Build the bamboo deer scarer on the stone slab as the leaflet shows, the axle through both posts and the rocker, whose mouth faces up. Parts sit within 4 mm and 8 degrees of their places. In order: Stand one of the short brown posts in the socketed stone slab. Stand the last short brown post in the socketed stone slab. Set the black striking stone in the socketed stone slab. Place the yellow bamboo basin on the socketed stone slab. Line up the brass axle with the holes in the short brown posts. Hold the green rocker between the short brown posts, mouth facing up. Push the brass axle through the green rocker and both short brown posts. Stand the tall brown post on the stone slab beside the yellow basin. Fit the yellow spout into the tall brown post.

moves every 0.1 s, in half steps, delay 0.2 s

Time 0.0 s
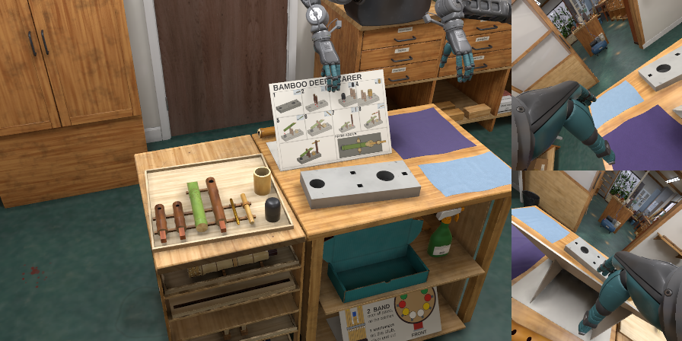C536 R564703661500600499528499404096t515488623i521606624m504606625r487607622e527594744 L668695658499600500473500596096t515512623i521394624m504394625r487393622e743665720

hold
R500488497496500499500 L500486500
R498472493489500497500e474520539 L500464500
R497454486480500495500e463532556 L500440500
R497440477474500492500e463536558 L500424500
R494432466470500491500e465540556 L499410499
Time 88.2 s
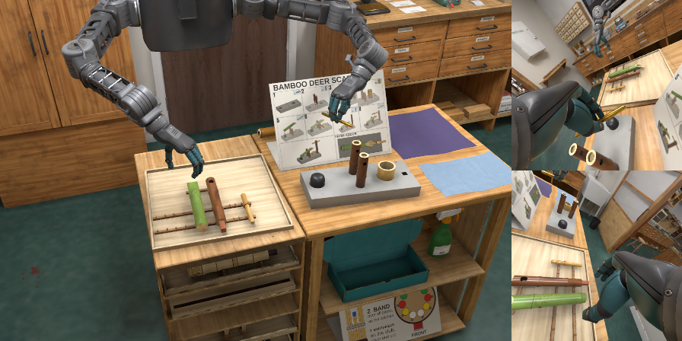C536 R451713546499600498595501469068t515505625i521588626m503589625r488589621e369662618 L566707606487598485568519571005t514463624i524444626m506443626r490458556e578664716

B500499530
B500500517
hold
hold
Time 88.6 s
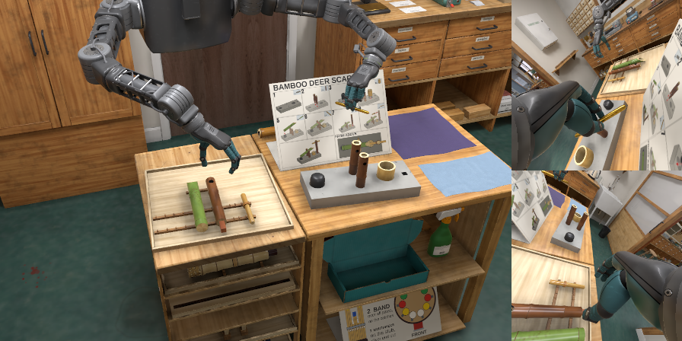C536 R473713549499600497598501482068t515505625i521588626m503589625r488589621e382662611 L579707624489598484559519579005t514463624i524444626m506443626r490458556e577664735

hold
hold
hold
R490504502500492497500t500509500i500492500m501490500r500490500
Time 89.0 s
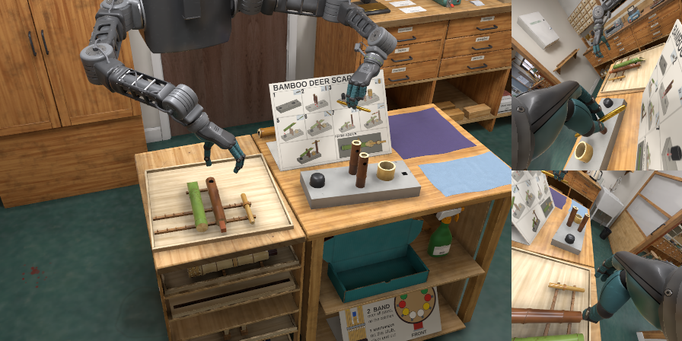C536 R474713549499600497598501483068t515505625i521588626m503589625r488589621e383662610 L580708625489598484558519579005t514463624i524444626m506443626r490458556e577664736

R475510503501484496500t500511500i500490500m501488500r500488500
R456534508501480493500t500510500i500490500m500490500r500494500
R446556509501478493500t500503500r500496500
R441574509501476493500t500499500i500499500m499500500
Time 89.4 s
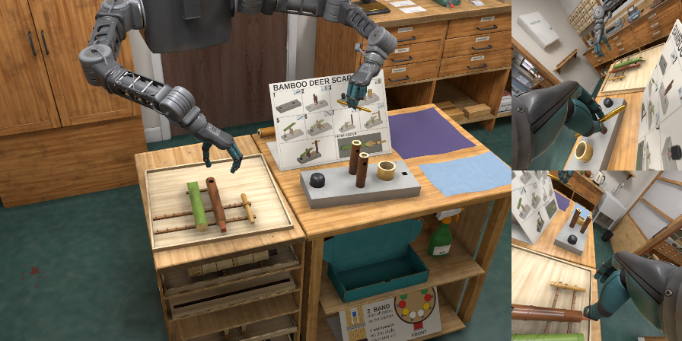C536 R472714549501600498599499488054t515512625i521582626m504581625r488581621e381663610 L580707625489598484558519579005t514463624i524444626m506443626r490458556e577664736

R441580509503476491500t500504499i499496499m500498500
R444584509503476491500t499502500i500499500m500499500
R446586509501478493500t500506499i500496499m500498499e486542514
R459580508501480493500t500499500i500501500m500501500e500534511
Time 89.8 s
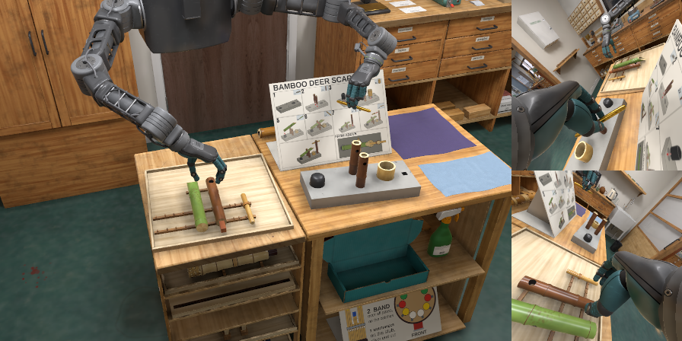C536 R461728551506600499600494505046t516516625i521577626m504577625r488577621e373673612 L580707625489598484558519579005t514463624i524444626m506443626r490458556e577664736

R470572505500482494500t500499500e513530510
R489556503e520522505
R499540501501496499500
R503522500
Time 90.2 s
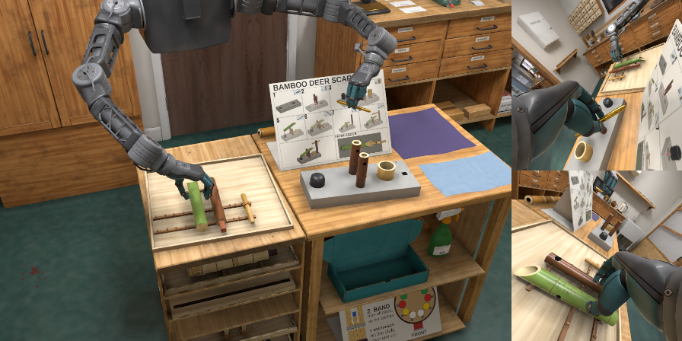C536 R451745553511599501597489520043t515518624i521575625m504576625r488577621e373681615 L580708625489598484558519579005t514463624i524444626m506443626r490458556e577664736

R503510500500500500500
R500502500
hold
hold
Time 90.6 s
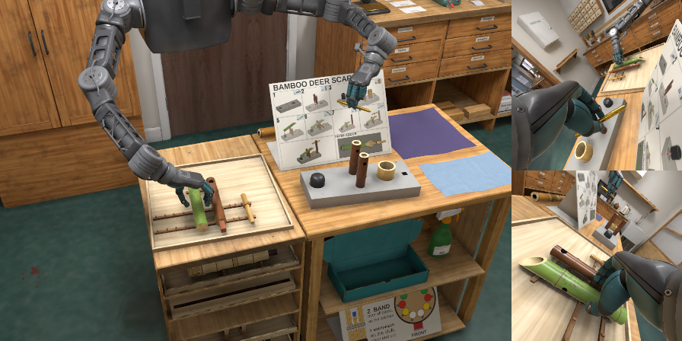C536 R451751553512599502597488521044t515518624i521576625m504577625r488577621e376683616 L580707625489598484558519579005t514463624i524444626m506443626r490458556e577664736

hold
R500512500499500501500
R499524501
R500528503
R503524500
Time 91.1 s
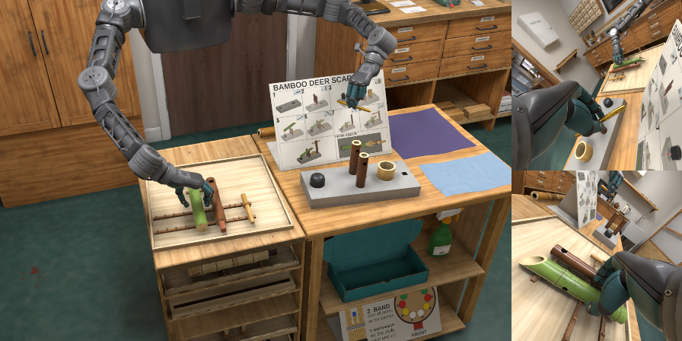C536 R451752553511599501597489521044t515518624i521576625m504577625r488577621e376683616 L580707625489598484558519579005t514463624i524444626m506443626r490458556e577664736

R503514500
hold
R500500500
hold
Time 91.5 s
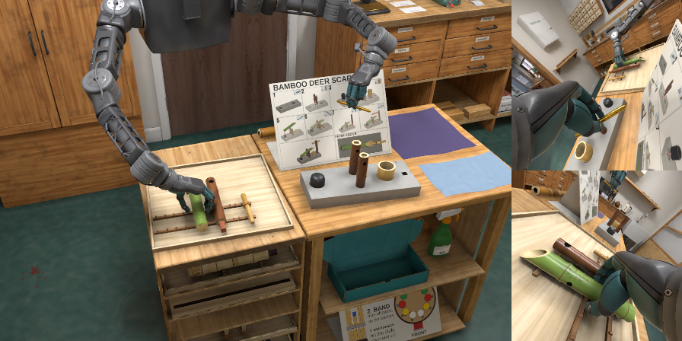C536 R451757554511599501597489521044t515518624i521576625m504577625r488577621e379685616 L580707625489598484558519579005t514463624i524444626m506443626r490458556e577664736

Rt500505500i500495500m500495500r500495500
hold
Ri500495500m500495500r500495500
Rt500504500i500495500m500495500r500495500
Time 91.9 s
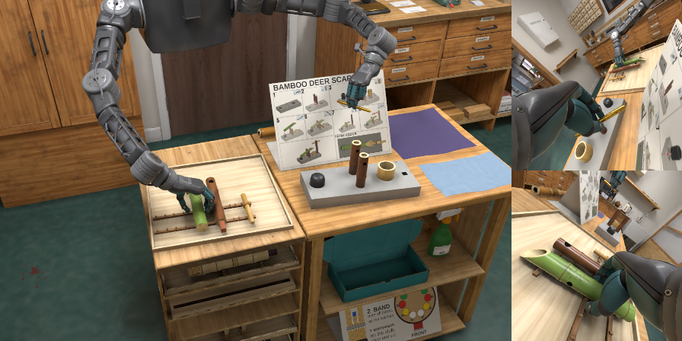C536 R451757554511599501597489521042t515518624i521575625m504576625r488576621e379685616 L580707625489598484558519579005t514463624i524444626m506443626r490458556e577664736

Ri501500500m500495500r500495500
Rt500499500i500499500m501500500r500497500
Rt501513497i500492498m500497499
Rt502527492i499484496m500493498r500496499
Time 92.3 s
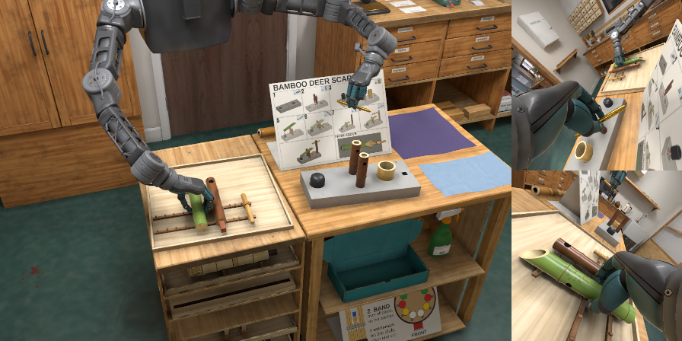C536 R452757554511599501597489522033t515522625i521571626m504570626r487570622e379685616 L580707625489598484558519579005t514463624i524444626m506443626r490458556e577664736

R497498500t503536486i499480493m500490496r500495499
R499482499t503534487i499480494r500494498
R499462499t504535486i499479493m501488496
R501438499
R501422499t502535486r501496499
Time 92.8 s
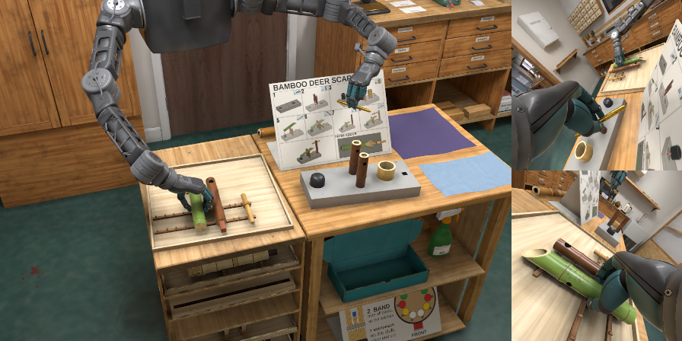C536 R451756554511599501597489522030t516525624i521569625m504569625r487569622e378685616 L580708625489598484558519579005t514463624i524444626m506443626r490458556e577664736

R501416499
R500422500e476464490
R501436501
R500454500
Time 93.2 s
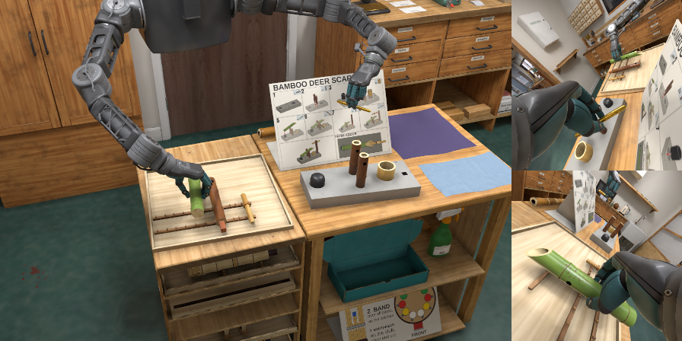C536 R452741554511599501597489521029t517525624i520569625m504569625r488568621e372680615 L580707625489598484558519579005t514463624i524444626m506443626r490458556e577664736

R500476500
hold
Rt500535486
hold
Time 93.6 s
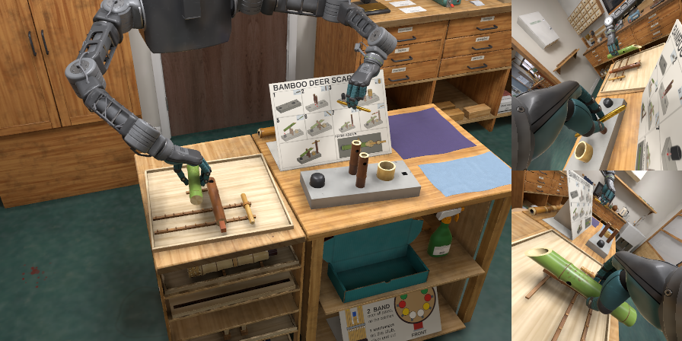C536 R452731554511599501597489521029t517525624i520569625m504569625r488568621e369675614 L580708625489598484558519579005t514463624i524444626m506443626r490458556e577664736

hold
B501505498
B501514495
B502524491
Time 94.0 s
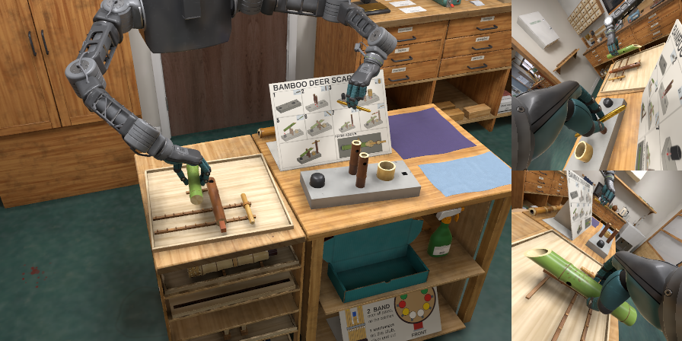C536 R452731554511599501597489521029t516525624i520569625m504569625r488568621e369675614 L580708625489598484558519579005t514463624i524444626m506443626r490458556e577664736

B503534487
B503543484
B503552481
B503558479
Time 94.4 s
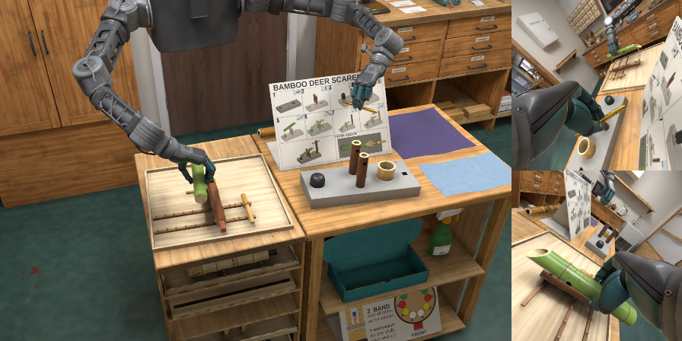C536 R456731556511599501598489519029t516525624i520569625m504569625r488568621e375675618 L586708624489598484560519578005t514463624i524444626m506443626r490458556e586664735

B502563477
Rt499535486m500490496 B501567476
B500570475
B498571474
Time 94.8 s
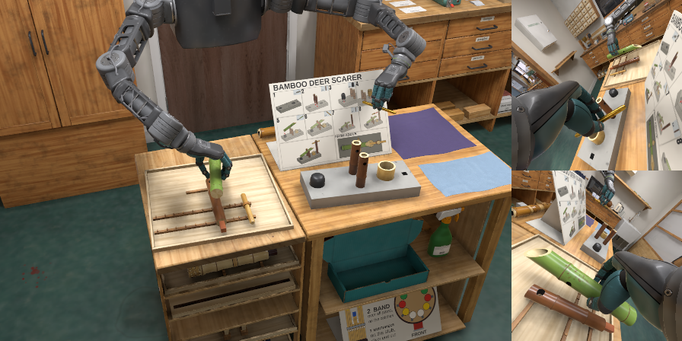C536 R469731562511599500599489513029t516525624i520569625m504569625r488568621e391675628 L603707622488598485564519574005t514463624i524444626m506443626r490458556e609664733

B497570474
B496567475
B495563477
B495558479
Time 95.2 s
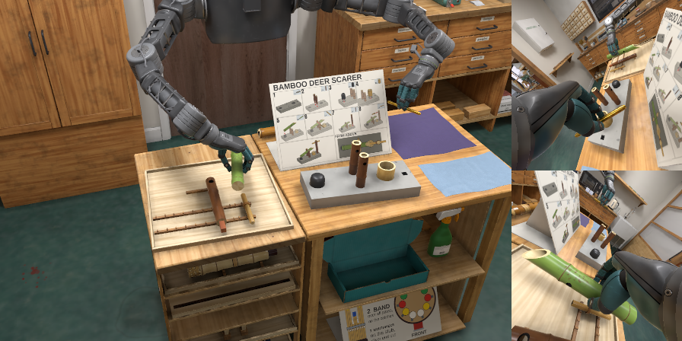C536 R485731571511599499599489506029t515525624i520569625m503569625r488569621e412675643 L623707621487598486570519569005t514463624i524444626m506443626r490458556e638664730

B495551481
B494544484
B494535487
B496526490
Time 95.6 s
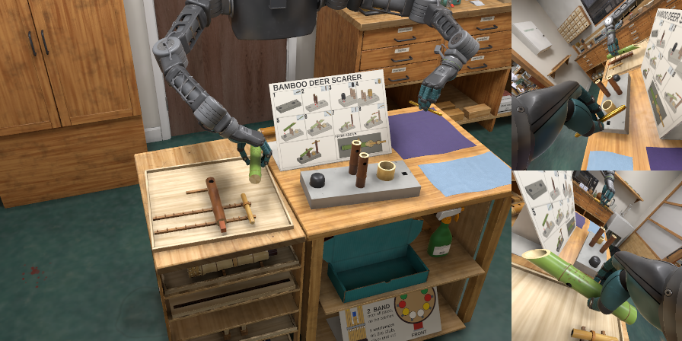C536 R498731578511599499599489499029t515525624i520569625m503569625r488569621e430675655 L639707620486598487574519565005t514463624i524444626m506443626r490458556e661664728

B498515494
B499506498
hold
hold
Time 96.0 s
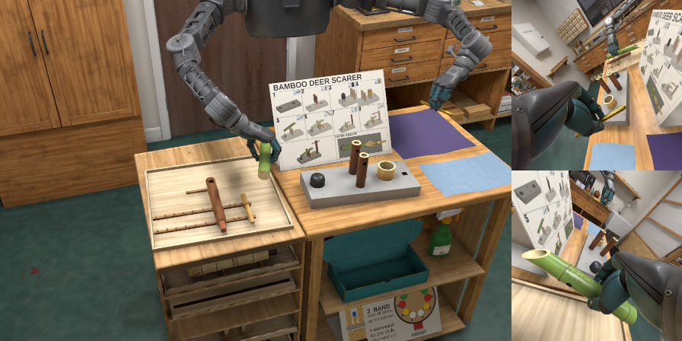C536 R505731582511599498599489496029t515525624i520569625m503569625r488569621e439675661 L647707619486598487576519562005t514463624i524444626m506443626r490458556e672664727

hold
hold
Li499507497r500499500
hold
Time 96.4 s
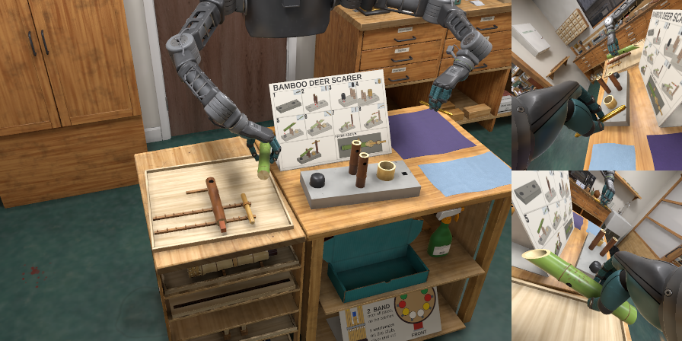C536 R504731582511599498599489496029t515525624i520569625m503569625r488569621e439675661 L646707619486598487576519562005t514463624i524444626m506443626r490458556e672664727

hold
R506478500501508499500
R511456500504516499500
R524442498506524497500
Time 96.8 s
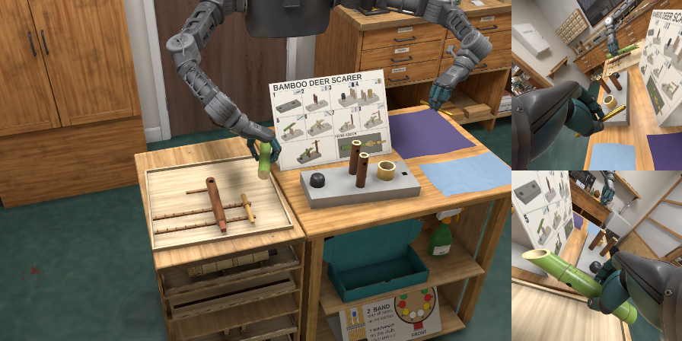C536 R504731582511599498599489496029t515525624i520569625m503569625r488569621e439675661 L646707619486598487576519562005t515463624i524444625m506443626r490457556e672664727

R537442497507528496500
R549444498507532496500
R559450499507534496500
R565456499508536494500e504474493
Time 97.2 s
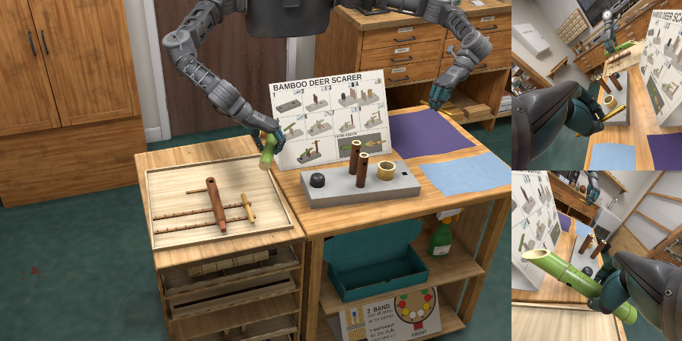C536 R509720582513599500597487480029t515525624i520569625m503569625r488569621e436671662 L646707619485598487576519562005t515463624i524444625m506443626r490457556e672664727

R566462498508536494500e510470490
R569466498507536496500
R569470498507536496500
R571474499508536494500
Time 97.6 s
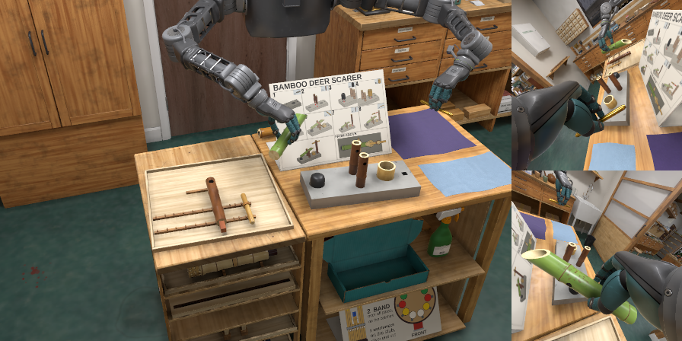C536 R523711582517598502588485455029t515525624i520569625m503569625r488569621e437666660 L647707619486598487576519562005t515463624i524444625m506443626r490457556e672664727

R569480500508536494500 L497498500
R568484499507536496500 L483494500497506506500
R568486499507536496500e545474482 L463490503496512510500
R569492500508536494500e545474485 L436496505495518514500
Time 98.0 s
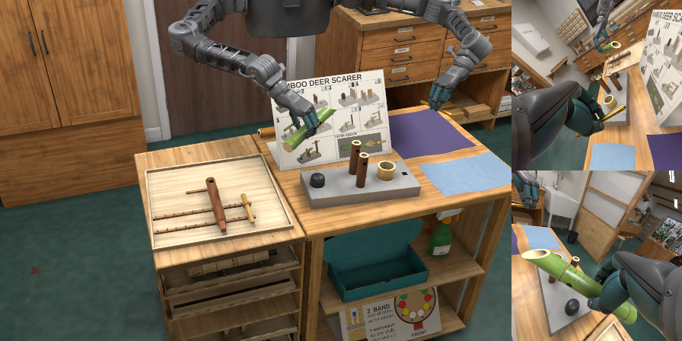C536 R538705582521598502573486434029t514525624i520569625m503569625r488569621e443661657 L646707619486598487576519562005t515463624i524444625m506443626r490457556e672664727

R568498499508536494500 L415504504493520516500
R565506499507536496500 L400514506493520516500e493520487
R562508499507536496500 L395514504493518516500e491512483
R557524499508536494500 L395520504493518516500
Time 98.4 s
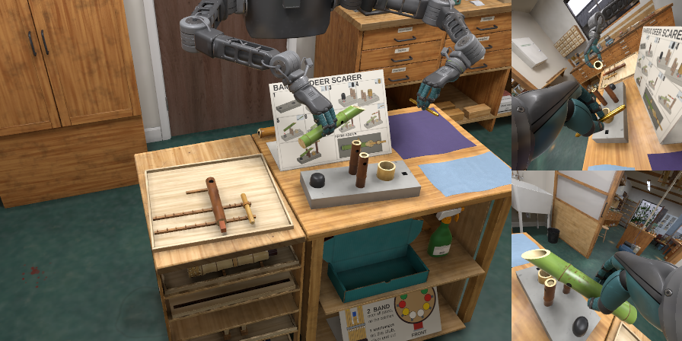C536 R552704582526597502554488416029t514525624i520569625m503569625r488569621e453657654 L634707620475596486580528552005t515463624i524444625m506443626r490457556e671667726

R550538501508536494500 L395524507495518517500t503485495
R533550501506530497500 L394524509495518517500
R520558500504522499500 L397526506493518516500
R507554498501512499500 L397528506493520516500
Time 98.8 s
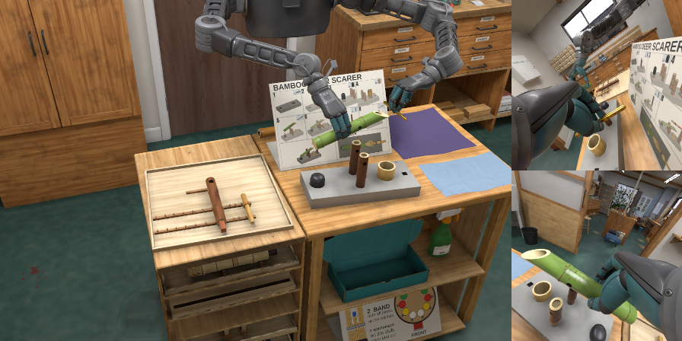C536 R564708581530596501530491405029t514525624i520569625m503569625r488569621e465656652 L611711621463592486583540540005t515463624i524444625m506443626r490457556e669671722

R503542500 L400532506495520514500e470542465
R500524500 L407532504495518514500e468538464
R500508500t502534487i501479494m501489497r500495499 L422532502495516514500e468538469
L445528502496514513500e471534478
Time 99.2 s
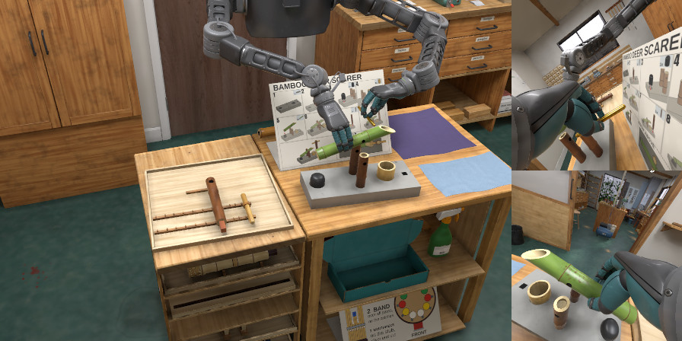C536 R567719582530595499520493402029t514525624i520569625m503569625r488569621e470662652 L589717623451586488582550526005t515463624i524444626m506443626r490457556e663680715

R500500500 L466524500496512510500
L486514500
Rt502535486i498481494 L496506499499502501500
hold
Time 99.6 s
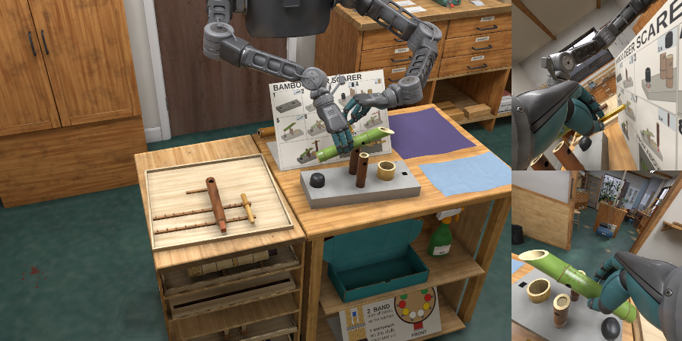C536 R567720582530595499520493402029t514525624i523569625m504569625r487570622e470662653 L576723623442581491580558516005t515463624i524444626m506443626r490457556e657687710

hold
hold
R499502499501504499500 L501514493497498500500
R499504501503508500500 L501526484496498499500
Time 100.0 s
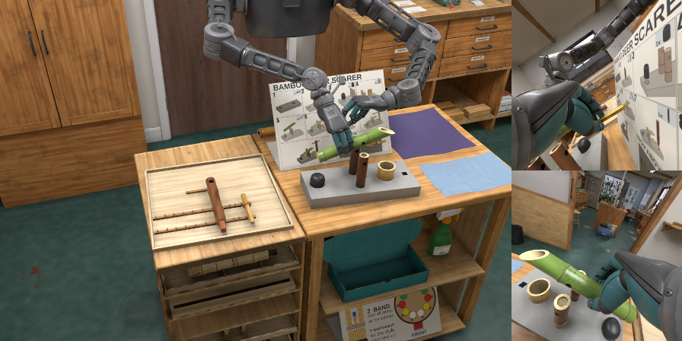C536 R567720582530595499520493402029t514525624i521569625m504569625r487570622e470662653 L575723623442581491579559514005t515463624i524444626m506443626r490457556e657688710

R499506501503508500500 L503528477496498499500
R500508500501508499500 L504520473497498500500
R500516500501506499500 L504510470
R499524501 L504504473
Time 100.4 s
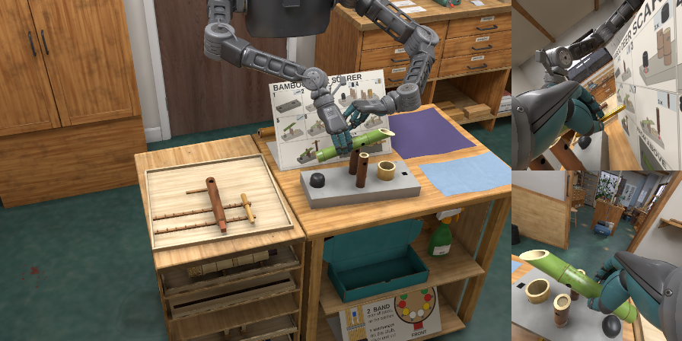C536 R567721582531595499516494401029t514525624i521569625m504569625r487570622e470663653 L575728620442581488580559514005t515463624i524444626m506443626r490457556e654690708

R500528500 L504500482
R500528500t503535486
R501528501
R500528500
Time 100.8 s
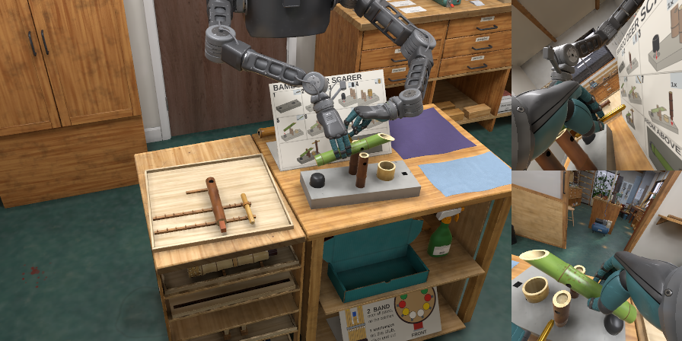C536 R567726582531595499514495401029t514525624i521569625m504569625r487570622e471665653 L576729615442580488579559514005t515463624i524444626m506443626r490457556e651691705

R500524500
R500520500
R500512500
R501506499
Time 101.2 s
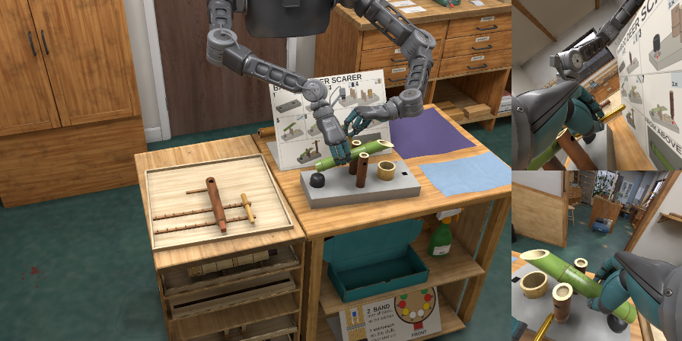C536 R567731582531595499514495401029t515525624i521569625m504569625r487570621e472668654 L576729615442581488579559514005t515463624i524444626m506443626r490457556e651691705

R500500497
hold
hold
hold
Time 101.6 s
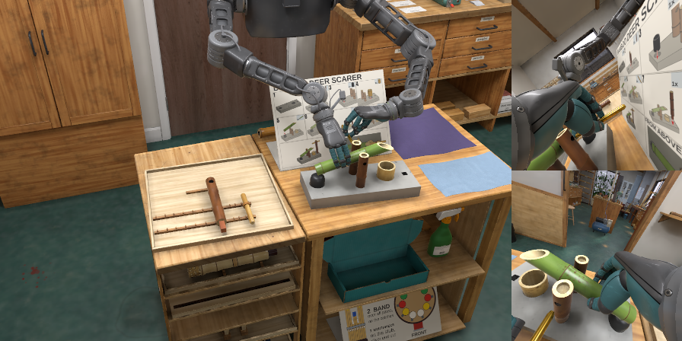C536 R567733582531595499514495401029t515525624i521569625m504569625r487570621e473670654 L576729615442581488579559514005t515463624i524444626m506443626r490457556e651691705

L500500497
L500498494
R500498500499500501500 L501498490
R500498500499498501500 L501498487
L501498487
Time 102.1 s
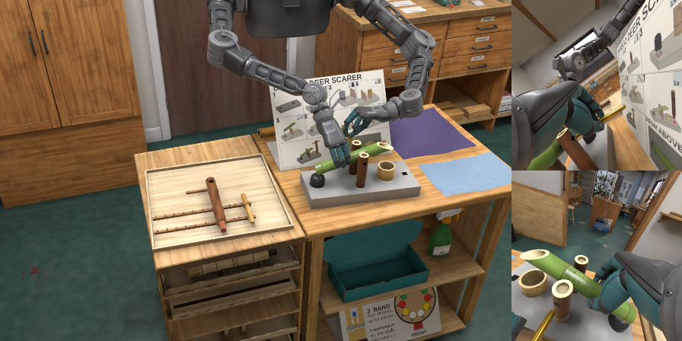C536 R567733582531595499514495401029t515525624i521569625m504569625r487570621e472669654 L576729615442581488579559514005t515463624i524444626m506443626r490457556e651691704

R500500500 L503498489
R500500500499500499500t504535486m500489496 L503500489
L503500489
L501500487
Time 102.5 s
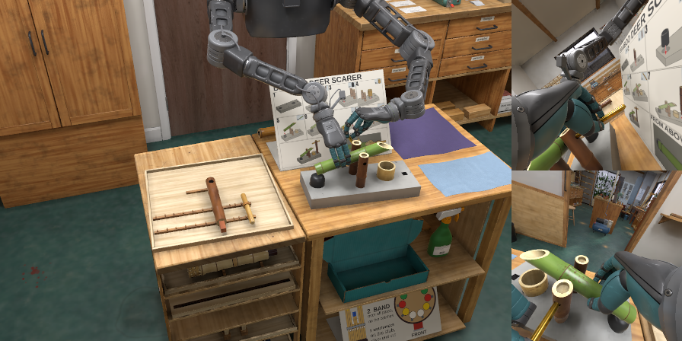C536 R567733582530595499515494401029t515525624i521569625m504569625r487570621e472669654 L577729612442581488579559514005t515463624i524444626m506443626r490457556e649691702

L501500487
L503500489
L503498489
L503498489
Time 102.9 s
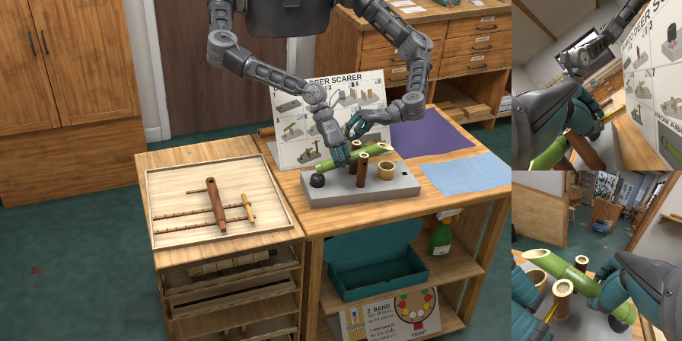C536 R567733582531595498515493401029t516525624i521569625m503569625r487569621e472670654 L577729609442581488579559514005t515463624i524444626m506443626r490457556e648692700

L501500487e496492490
L503500489
L503500489
L501498487
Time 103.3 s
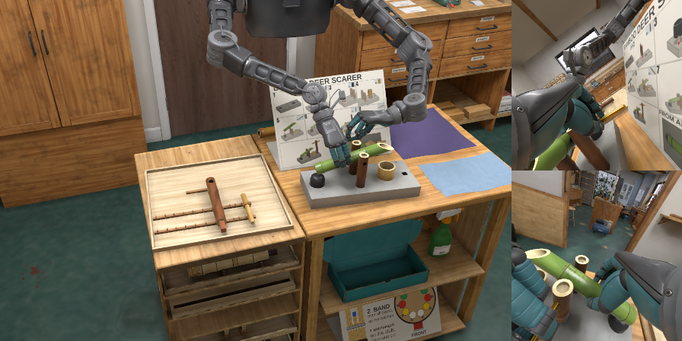C536 R567733582531595498515493401029t516525624i521569625m503569625r487569621e472670654 L577729607442581488579559514005t515463624i524444626m506443626r490457556e646691698

L500498489
L503500489
L503500489
L503500489
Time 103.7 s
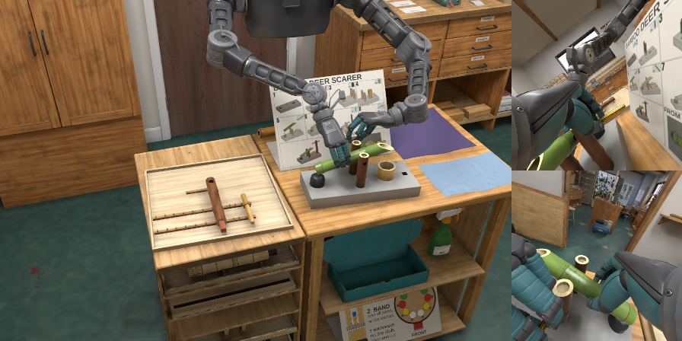C536 R567733582531595498515493401029t516525624i521569625m503569625r487569621e472670654 L578729605442581488579559514005t515463624i524444626m506443626r490457556e645690696

L501498487
L503500489
hold
hold
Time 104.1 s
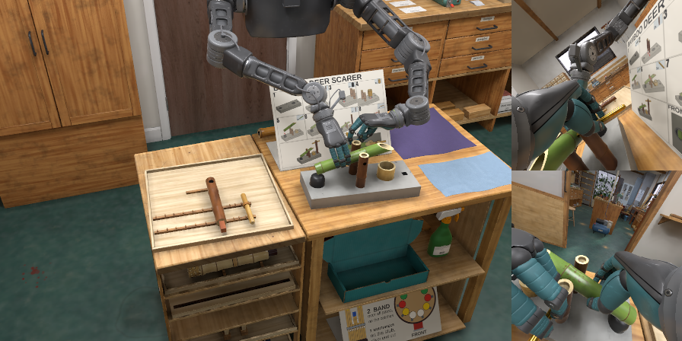C536 R567733582531595498515493401029t516525624i521569625m503569625r487569621e472670654 L578729602442581488579559514005t515463624i524444626m506443626r490457556e643690694

hold
Lt501492498i499503499m500504498
Rt502535486 Lt499500500i500501500m500501500
Lt500502500i500498500m500498500
Lt500504500i500496500m500495500
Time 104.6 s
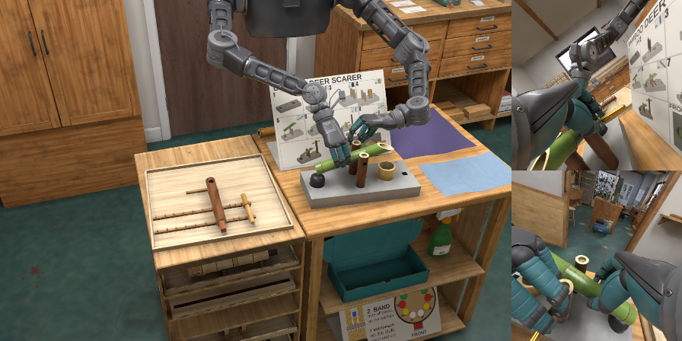C536 R567733582531595498515493401029t516525624i521569625m503569625r487569621e472670654 L578729602442581488579559514005t515463625i524443626m506443626r490457556e642690694

Lt500507500i500492500m500492500r500501502
Lt500506500m500494500r500502506
Lt500503500r500503507
Li499499500r500502506
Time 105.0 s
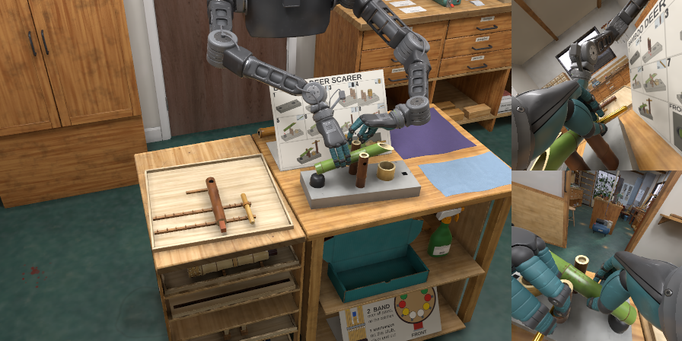C536 R567733582531595498515493401029t516525624i521569625m503569625r487569621e472670654 L578729602442581488579559514014t515468625i524439626m506438626r490457556e642690694

Lr500501504
hold
L497500511r500500502
L495500531
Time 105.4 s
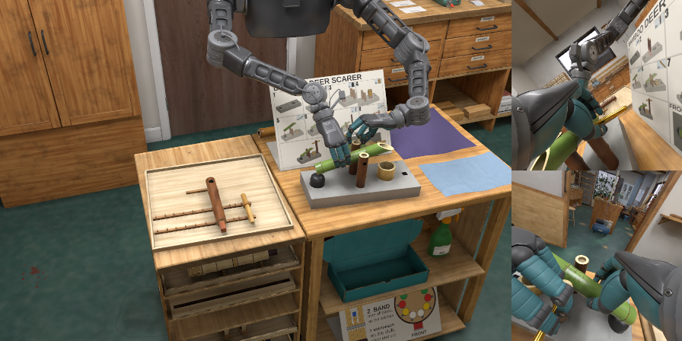C536 R567733582531595498515493401029t516525624i521569625m503569625r487569621e472670654 L578729602442581488579559514021t515471625i524435626m506435626r490460564e642690694

L492500551
L491500561
L491500564e542498549
L491500564e539494546
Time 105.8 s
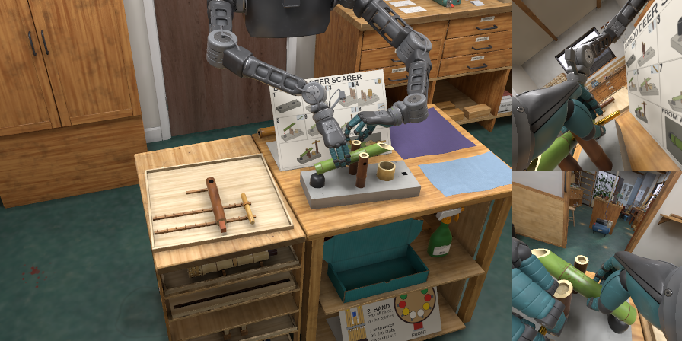C536 R567733582531595498515493401029t516525624i521569625m503569625r487569621e472670654 L577729608442581488579559514021t515471625i523435626m506435626r490460566e647691699

Rt501535486 L496506552e529496539
L506516534
L514520517
L517520508
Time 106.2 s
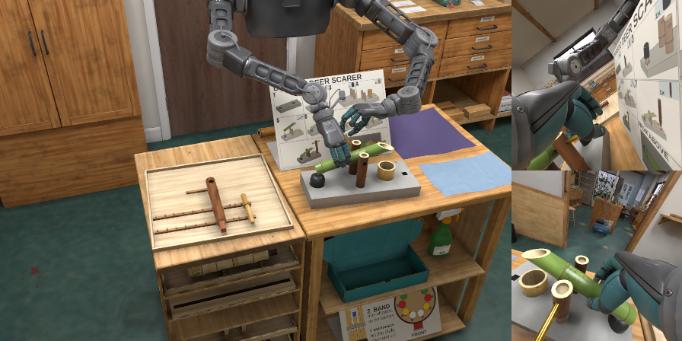C536 R567733582531595498515493401029t516525624i521569625m503569625r487569621e472669654 L576729620442581487579559514021t515471625i523435626m506435626r490460566e654691709

L514516503
L508508500
hold
L501500499
